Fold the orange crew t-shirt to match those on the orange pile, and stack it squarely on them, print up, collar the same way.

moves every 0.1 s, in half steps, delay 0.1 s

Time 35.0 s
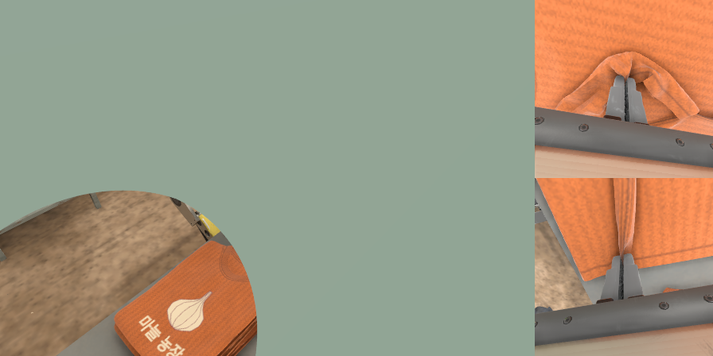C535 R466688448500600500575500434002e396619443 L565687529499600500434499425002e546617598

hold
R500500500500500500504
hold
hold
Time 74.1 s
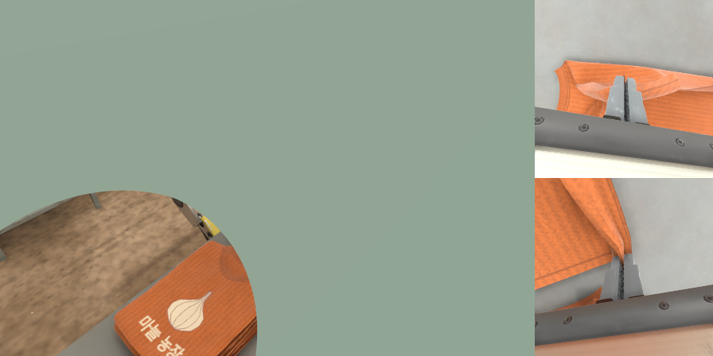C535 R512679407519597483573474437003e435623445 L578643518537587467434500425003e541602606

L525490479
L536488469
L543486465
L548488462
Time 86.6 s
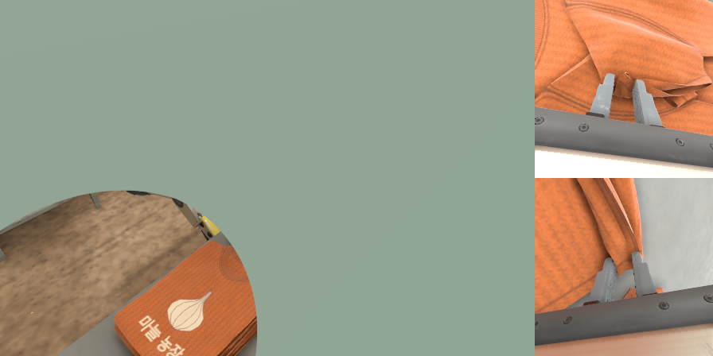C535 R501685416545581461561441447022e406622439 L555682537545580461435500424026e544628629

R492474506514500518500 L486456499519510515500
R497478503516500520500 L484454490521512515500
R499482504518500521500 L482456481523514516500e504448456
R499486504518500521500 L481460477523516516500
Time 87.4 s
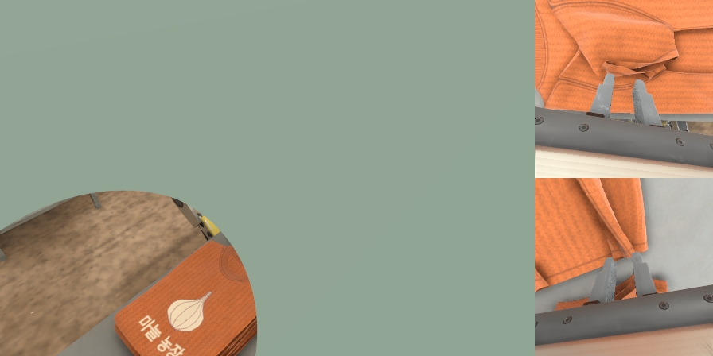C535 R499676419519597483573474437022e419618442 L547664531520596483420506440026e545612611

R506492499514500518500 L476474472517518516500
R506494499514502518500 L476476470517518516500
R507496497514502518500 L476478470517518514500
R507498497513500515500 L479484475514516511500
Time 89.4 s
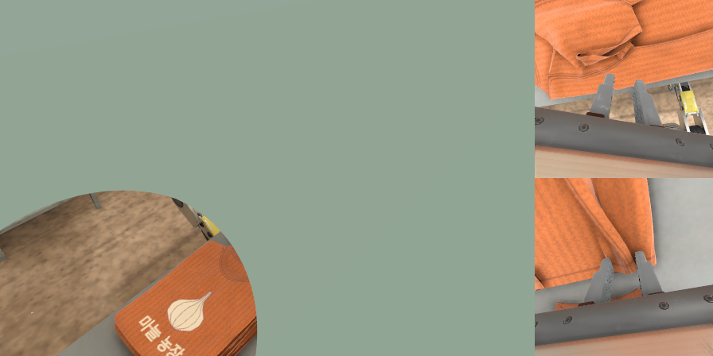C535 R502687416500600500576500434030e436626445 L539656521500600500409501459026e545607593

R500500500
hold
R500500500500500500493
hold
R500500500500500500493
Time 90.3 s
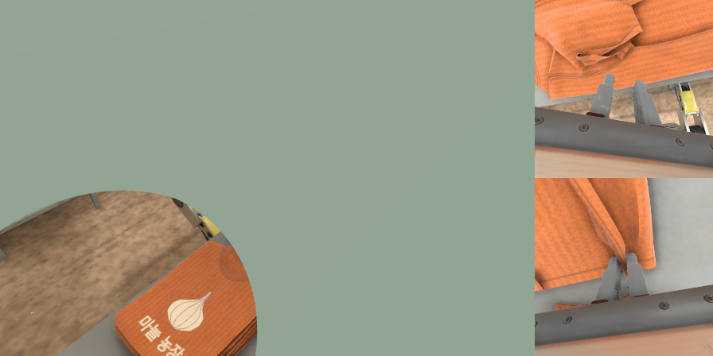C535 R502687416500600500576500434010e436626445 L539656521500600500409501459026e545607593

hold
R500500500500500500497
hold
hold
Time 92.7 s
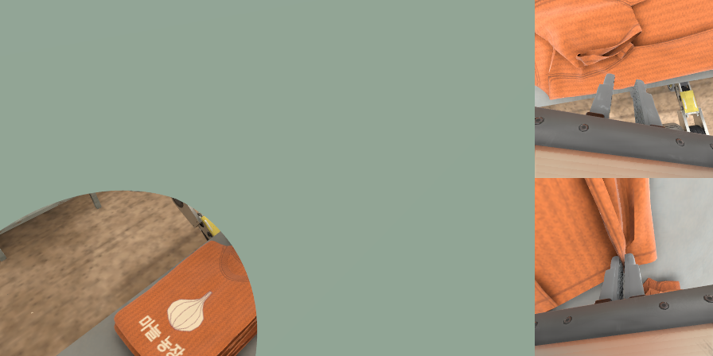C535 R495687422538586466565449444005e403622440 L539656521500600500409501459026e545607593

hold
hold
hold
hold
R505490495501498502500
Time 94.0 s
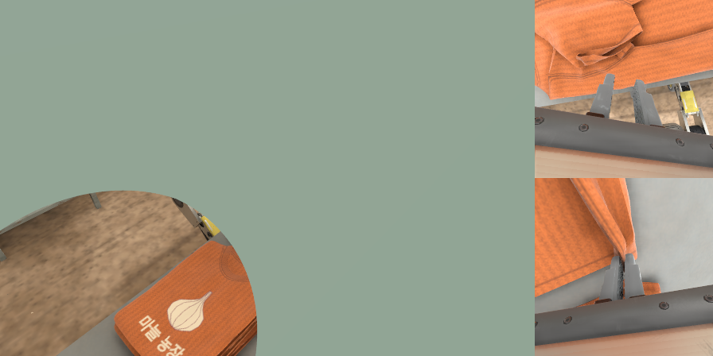C535 R503677415527593476571463439005e419619442 L539656521501600500409501459026e545607593

R535498473510500511500
R531508474508500510500
R524516477506500508500
R503518495498502500500
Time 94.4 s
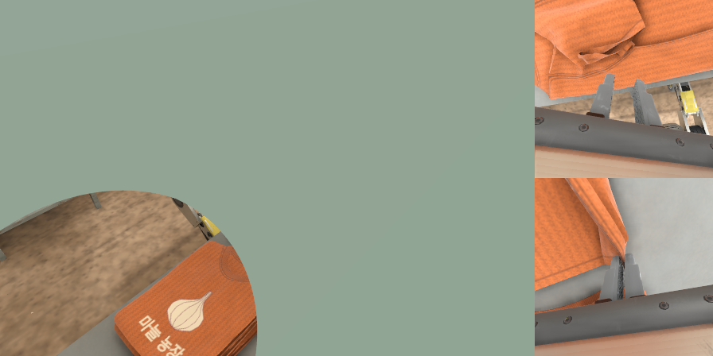C535 R510678409520596482573473437005e433623444 L539656521501600500409501459026e545607593

R480518514488502489500
R468514523484500482500
R469514526486498480500
R476510521487500485500
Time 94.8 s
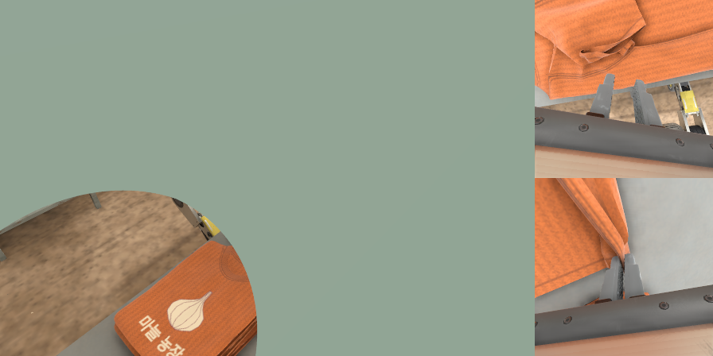C535 R506682412528592474570462440005e419621441 L539656521500600500409501459026e545607593

R484506515491500487500
R492502508496500493500
hold
hold
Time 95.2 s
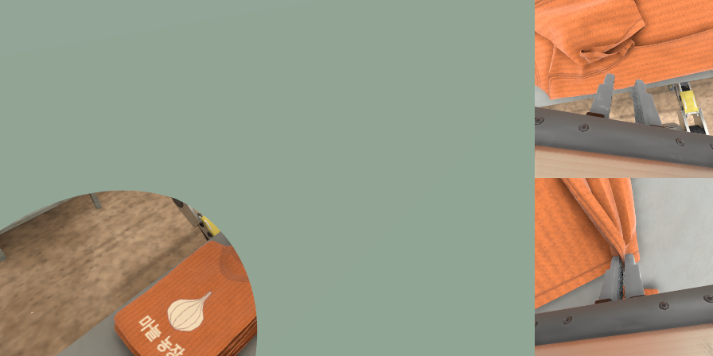C535 R503683415535588469567453442005e413621440 L539656521500600500409501459026e545607593

hold
hold
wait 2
R494496507505500505540
R486488515510500511540e505486505
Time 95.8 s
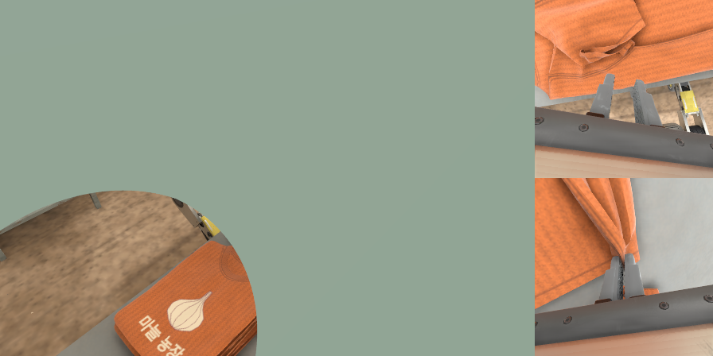C535 R503682415534589470568455441008e414621440 L539656521500600500409501459026e545607593

R476482521515500516540
R469482526518500521512
R474482525519500523500
R481482520521500525500
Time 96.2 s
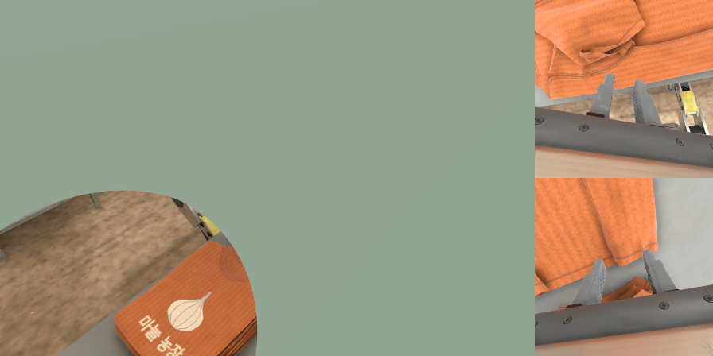C535 R497679420520596482573473437050e415618442 L539656521500600500409501459026e545607593

R486480517521500525500
R490480514521500524500
R495484511518500521500
R498488508511500515500
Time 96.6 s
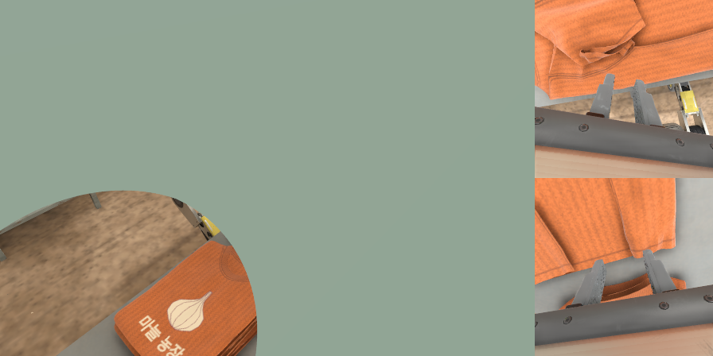C535 R495674423503600498575496434050e424617443 L539656521501600500409501459026e545607593

R499492504504500507500
hold
hold
R505500503500508500500 L480504497500496500524
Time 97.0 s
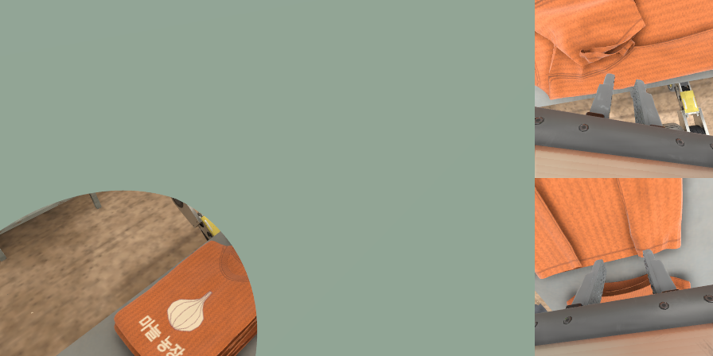C535 R495673424500600500576500434050e426617444 L539656521500600500409501459026e545607593

R512498511500518500500 L458508496500490500500
R515494516500524500500 L438510493498488500500
R518492519500530500500 L428512491498486500500e488480483
R517494523500532500500 L422514490500484502500e485476476
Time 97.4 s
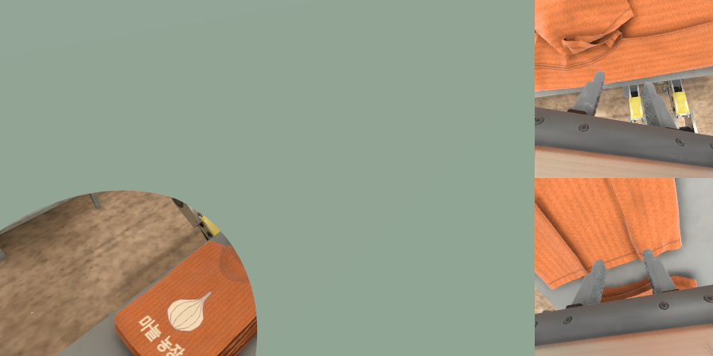C535 R498672427499600500563500422050e428616445 L526658520501600500413501451050e543604590

R517496523500532500500 L423514488500482502500
R517496525500532498500 L428514485500484502500
R516496526500530498500 L428514481500484502500
R514496526500530500500 L431514478500484500500
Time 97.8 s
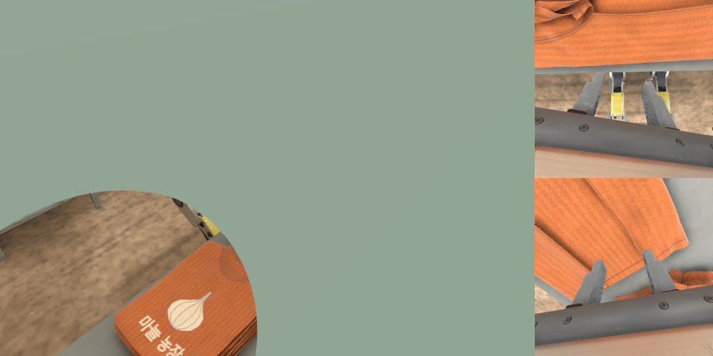C535 R502671433500600500542500409050e431614447 L510661517500600500420500440050e539600583

R514498526500532500500 L434514474500484500500
R514500528500532500500e516486512 L439514471500484502500
R514500528500532500500 L442514466500484502500
R514498528500530500500 L445514462500484500500
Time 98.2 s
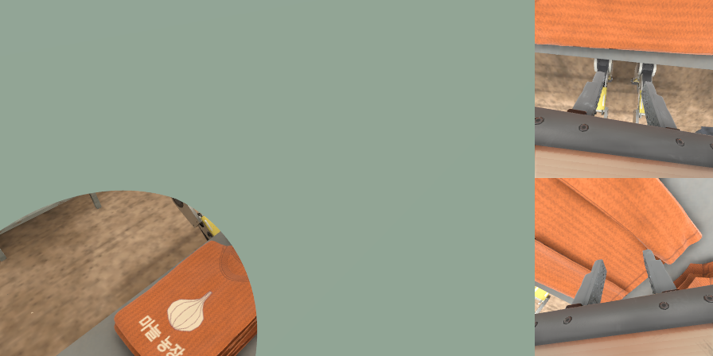C535 R505671439500600500519500402050e434611449 L496664511500600500428500431050e533597571

R512500529500530500500 L446514460500486500500
R511502531500532500500 L446512460500486502500
R511502533500532500500 L446514460498486501500e458492451
R508502535500532500500 L448514459498486500500
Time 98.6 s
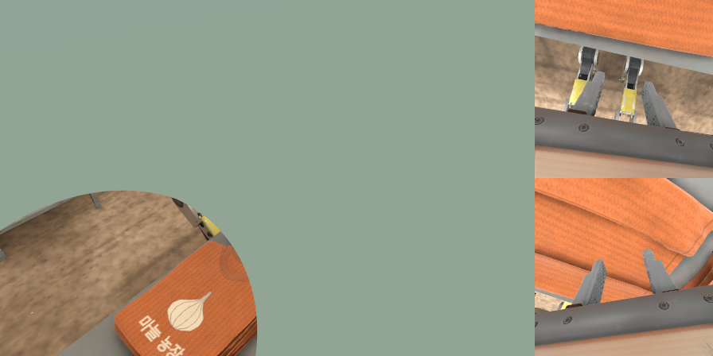C535 R508671445500600500495500400050e436610451 L484668502500600500436500423050e525595559

R506504536500532500500 L448512459500486500500
R505506538500530500500 L448514459500486502500
R505504540502530500500 L448514459500486500500
R503504540502532500500 L448514459500484500500
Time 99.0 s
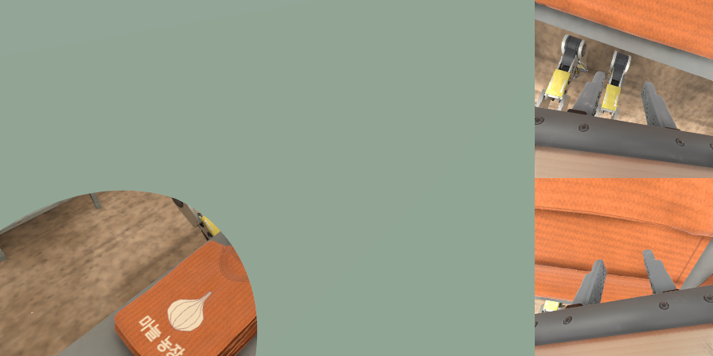C535 R509672454500600500472500404050e438607453 L472670493500600500445500417050e515596548

R503506540500530500500 L450514461500486500500
R502506533500524500500 L460510468498490500500
R500504525500518500500 L473506477498492501500
R501502513500510500500 L487504487
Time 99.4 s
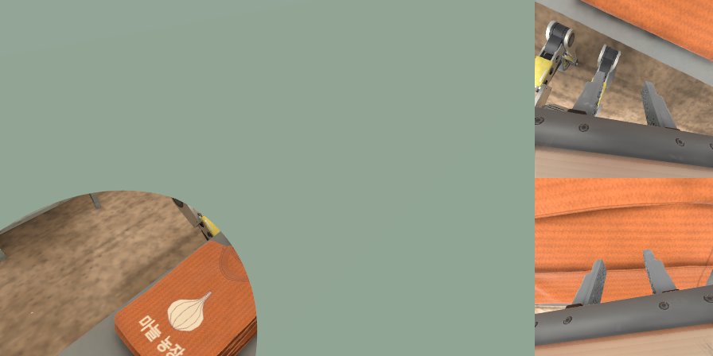C535 R509673461500600500454500411050e439605455 L463673486500600500452500412050e506598541

L497502495500498500500
hold
hold
B500500499
B501500490
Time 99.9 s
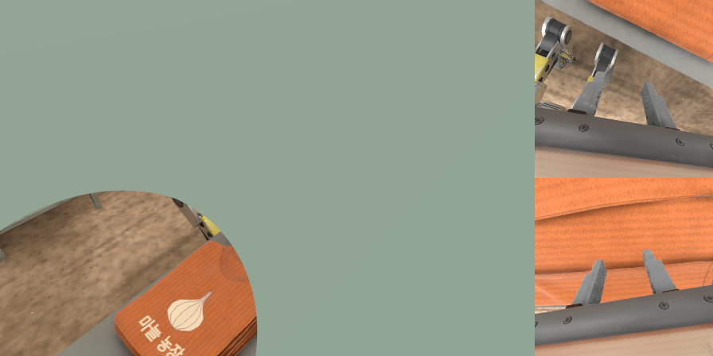C535 R510673462500600500453500412050e439605455 L463673485500600500453500412050e505599541

B504500475
R499500498 L498500500 B506500458
B508500445
R498500500 B508499438
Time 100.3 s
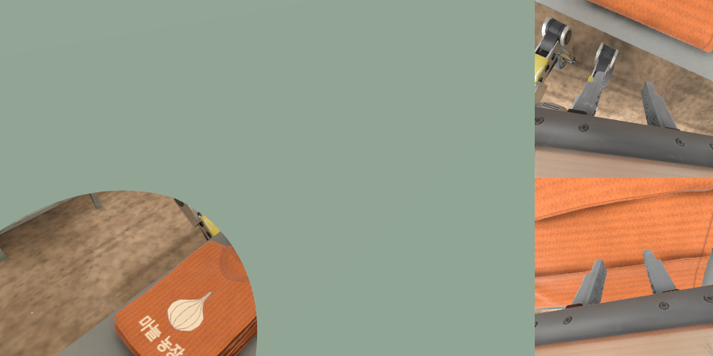C535 R501673453500600500445500417050e428605454 L457673482500600500445500416050e504599531

R498500500 L498500500 B509499438
B508500443
B506500454
L502500500 B504500469
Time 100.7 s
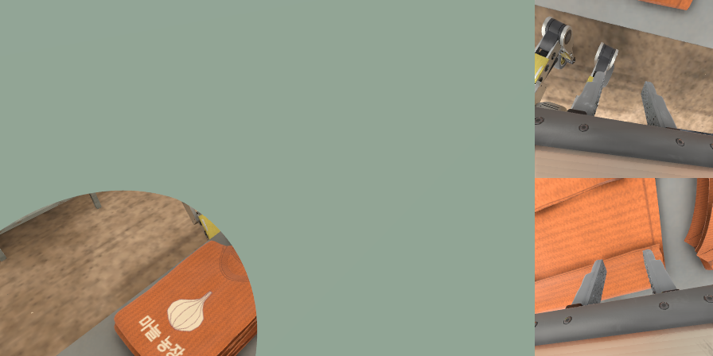C535 R483673440500600500430500428050e412605454 L444673476500600500431500428050e500599516

R502500500 B503500487
R504500501 L504500501 B508500501
B521500510
B537500515
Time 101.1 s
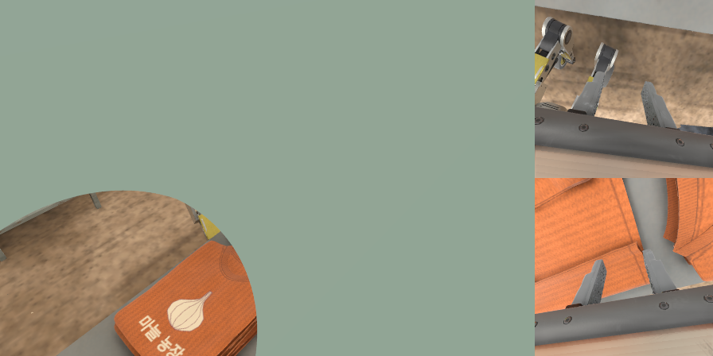C535 R481673437500600500428500430050e413605450 L444673474500600499429500430050e502598512

R503504497500500500500 B548501518
B552501519
L500500500 B550501518
B541500515
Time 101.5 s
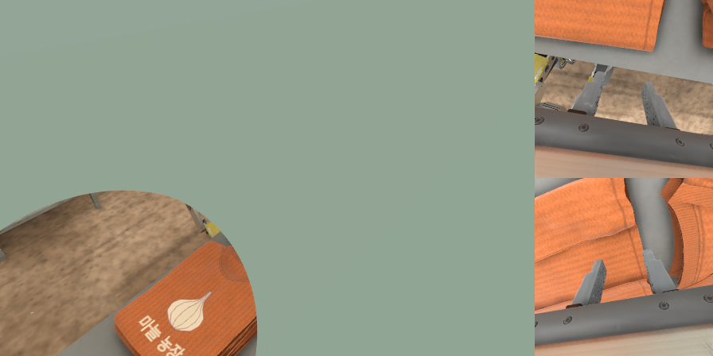C535 R499673421500600500432500426050e431605431 L460673456500600500433500426050e516598497

B527500510
B511500504
hold
R498498501
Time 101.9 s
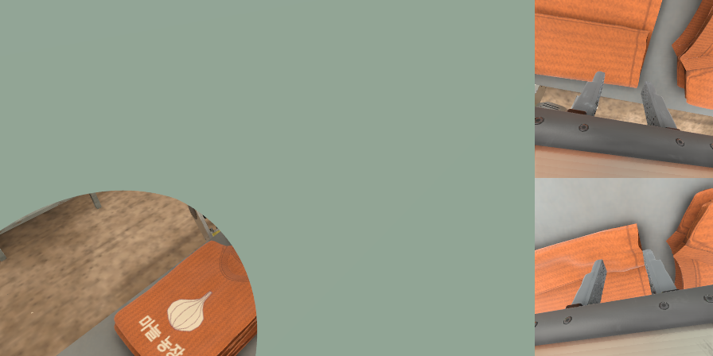C535 R508674414500600500434500425050e437605424 L467673448500600500434500424050e521599492

hold
hold
hold
R501510502 L500510500
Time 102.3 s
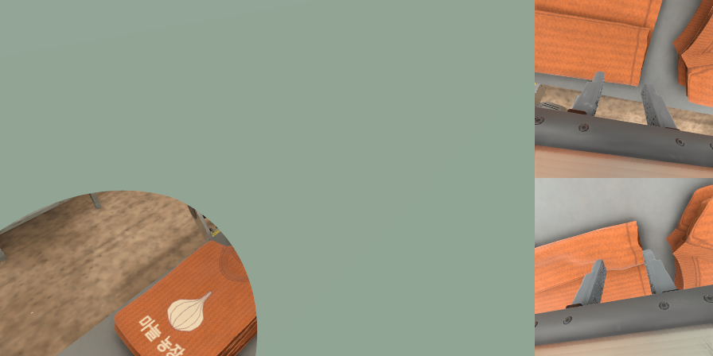C535 R507673415500600500434500425050e437605425 L467673449500600500434500425050e521599493

R503520503 L500520500
R503530503 L500530498
R503534505 L500536498
R501536504 L498538500
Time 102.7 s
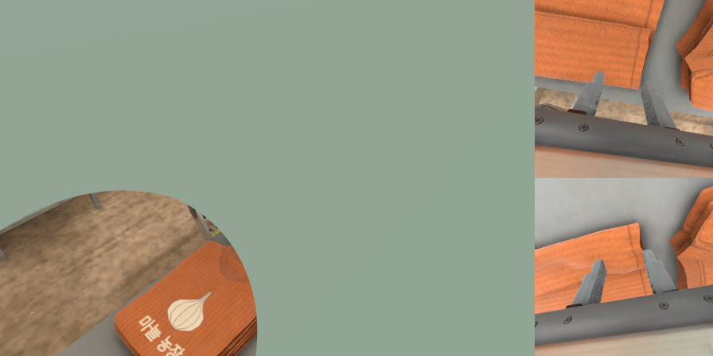C535 R508678415500600500434500425050e438608424 L467678449500600500434500425050e521601491

R501536502 L498538500
R502538500 L500538500
R502536500 L502536500
R500530500 L500530500
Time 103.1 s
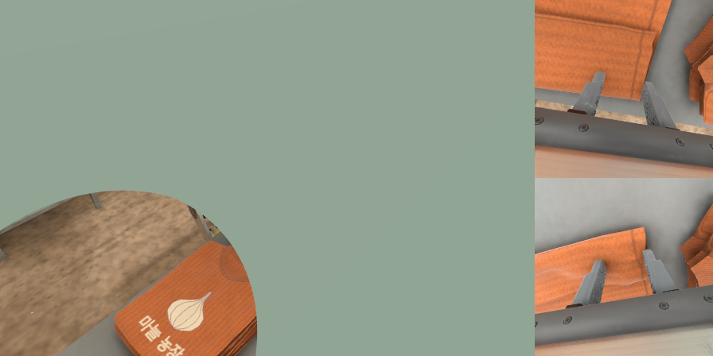C535 R508686416500600500434500425049e439611422 L467687448500600500434500425050e520604489

R500520500 L498522500
R500510500
L500504500
hold
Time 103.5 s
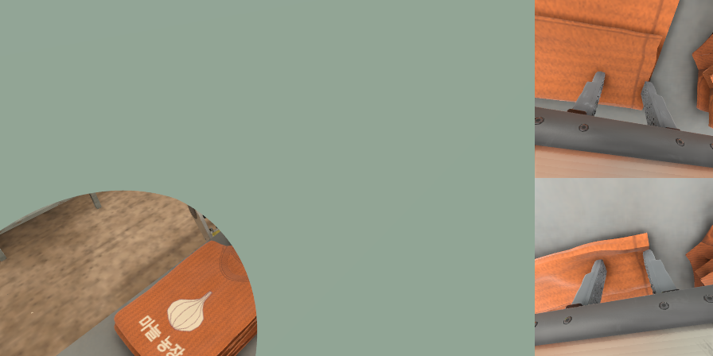C535 R508689416500600500434500425050e440612422 L467690448500600499434499424050e519605488

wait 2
R500506502500498500493 L500504500502500500493
hold
R500506500502500500493 L500504500500500498493
hold
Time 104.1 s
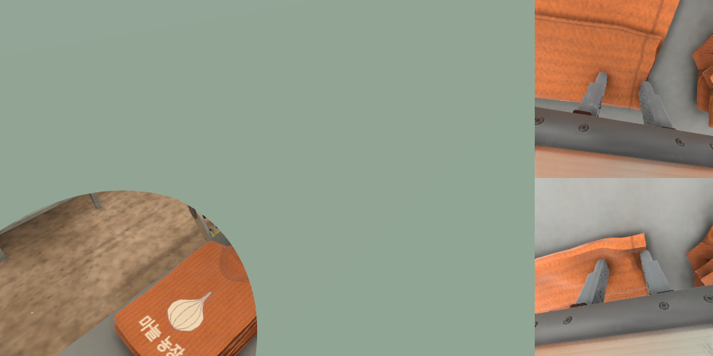C535 R508689416500600499434499424036e440612422 L467690448500600500434500424036e519605488

R498506500500500500493 L502504500500500500493
hold
R500506500502500500493 L500504500502500500493
hold
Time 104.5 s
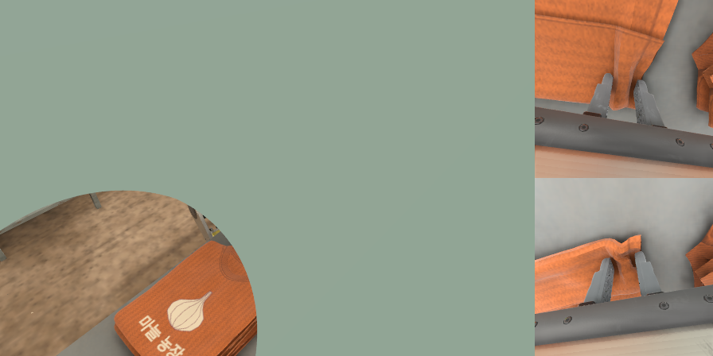C535 R508689416500600499434499425022e440612422 L467690448500600499434500424023e519605488

R500506502500500500493 L500506500500500500493
hold
R498506500500500500494 L502504500500500500494
hold
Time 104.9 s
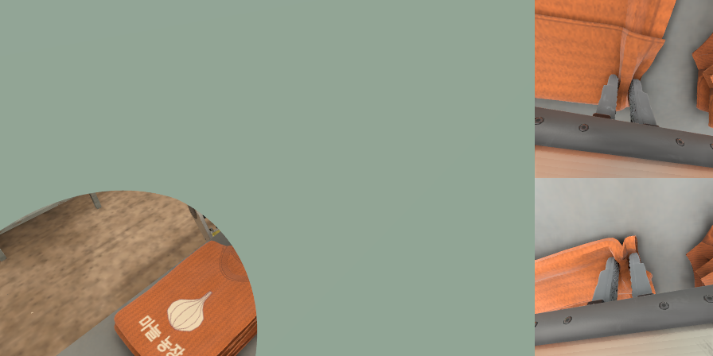C535 R508689416500600499434499425011e440612422 L467690448500600499435499424012e519605488

R500506500502500500496 L500506498500500500496
hold
R498506500500500500497 L500504500502500500497
hold
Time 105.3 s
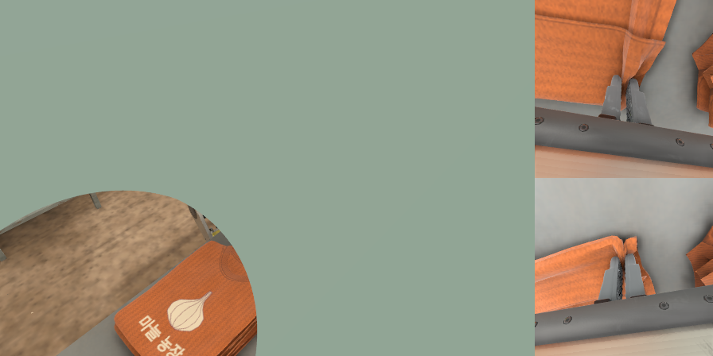C535 R508689416500600500434500425004e440612422 L467690448500600499435499424008e520605488

hold
hold
L500506498500502498497
R500506500502500500504 L500506500500502498504
L500504500500500500500
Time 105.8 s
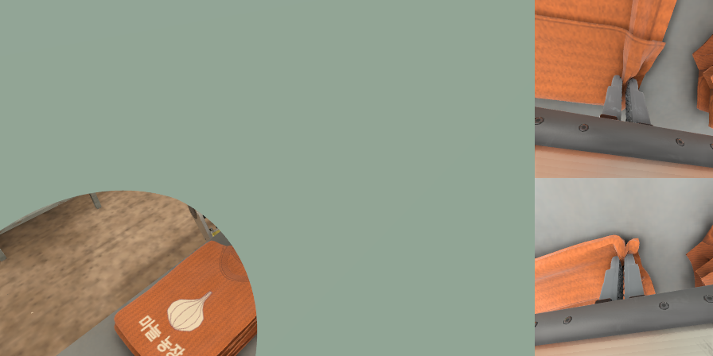C535 R508689416500600499434500425004e440612422 L467690448500600500434500425007e519605488

hold
hold
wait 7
R496502499502500500540
R495494497502498499540
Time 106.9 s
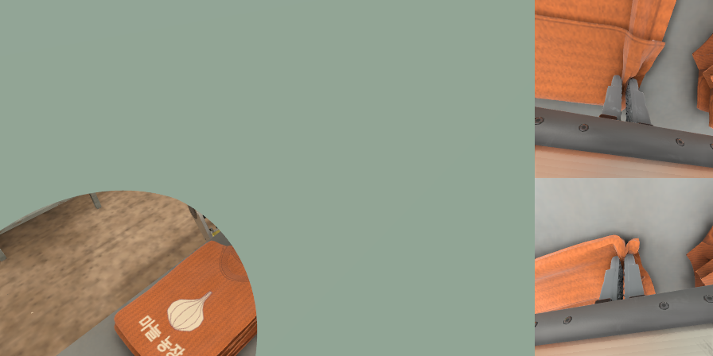C535 R508689416500600500434500425004e439612422 L467690449500600500434500424008e519605488

R493486496503498497540
R491480496503500497513
R493482494502500499500
R495488495502500499500
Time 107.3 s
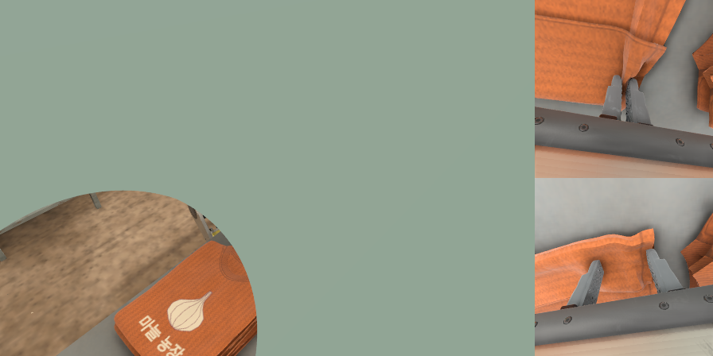C535 R506686415502600502435503424058e436611421 L467690448500600500434500424008e519605488

R499494498
hold
hold
hold
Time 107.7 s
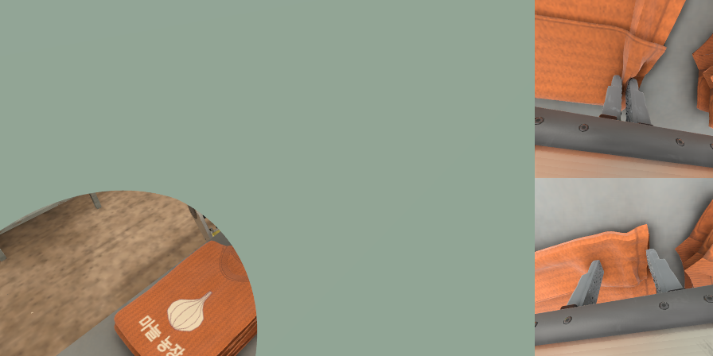C535 R506685415503600503435504424058e435611421 L467690448500600500434500424008e519605488

R493502494502500499496
R488502491
R488504491505502497500
R491508494
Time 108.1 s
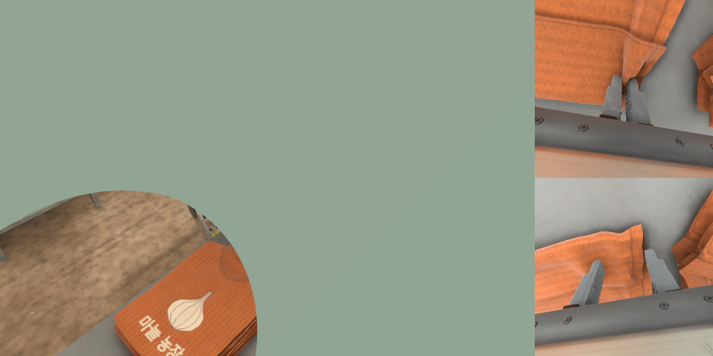C535 R504685413504600505434506425054e433612420 L467690449500600500434500424008e519605488

R495516497
R498522500
R500522500
R500518500
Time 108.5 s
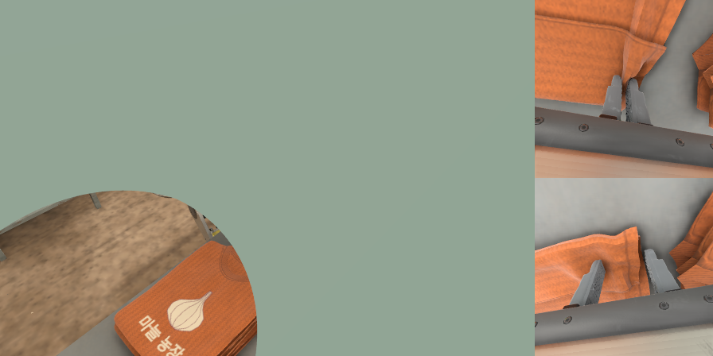C535 R503689413504600505434507425054e432614419 L467690448500600500434500424008e519605488

R500510500
hold
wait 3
R500504500500500500493
hold
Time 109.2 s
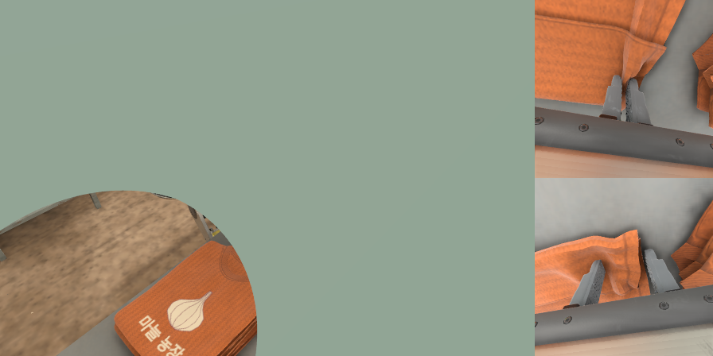C535 R503690413505600505434507425053e432614419 L467690448500600500434500424008e519605488

R498504500502500500493
hold
R499504498500500500493
hold
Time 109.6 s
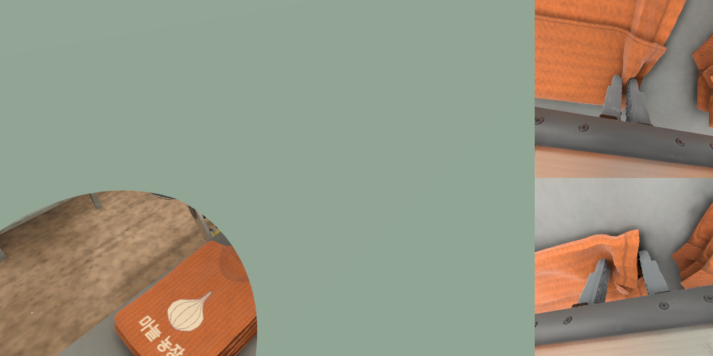C535 R503690413505600506434508425033e432614419 L467690449500600500434500424008e519605488

R499504498500500502493
hold
R498506500500500502493
hold
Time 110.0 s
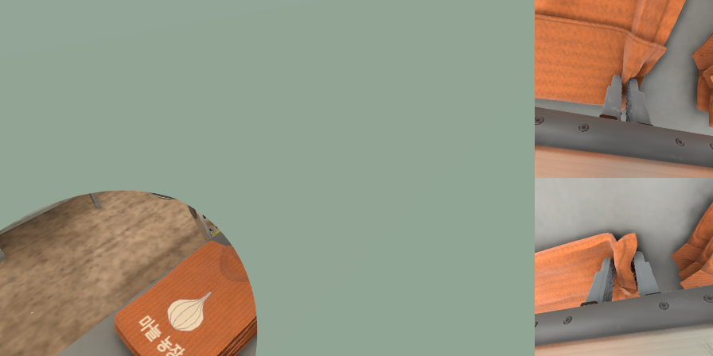C535 R504690413505600506434508425020e432614419 L467690449500600500434500424008e519605488

R498506500500500502493
hold
R499506498500500500495
hold
